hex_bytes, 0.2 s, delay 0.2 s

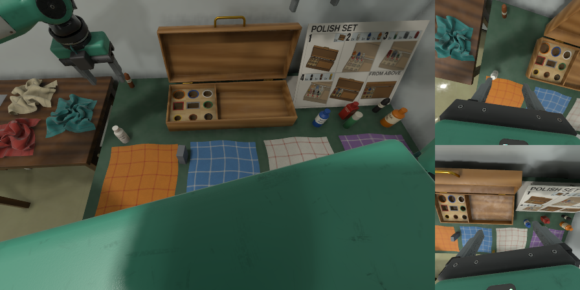R 253 254 552, 0 100 0, 97 0 26, 110. L -307 372 405, -1 99 11, 99 0 13, 68. Base. Head -15 62. Camera 1409, 0 89 47, 100 0 0

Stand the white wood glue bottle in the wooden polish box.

8008008008008008000007037309457FC84985A7BA800800800800800
